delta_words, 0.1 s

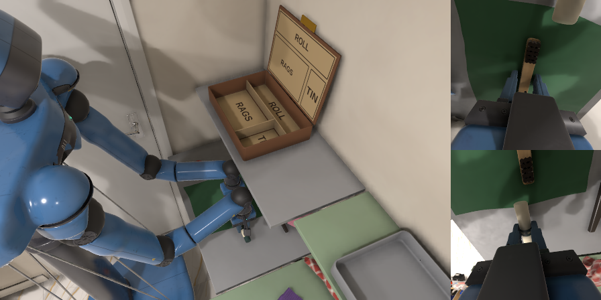R 7 1144 578, 0 100 0, 94 0 35, 23. L -28 1178 729, 0 100 0, -94 0 -35, 35. Base. Camera 1196, -4 75 65, 100 5 0

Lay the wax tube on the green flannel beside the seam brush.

R left 1 tipaway 0 close 2 L up 5 B500500500
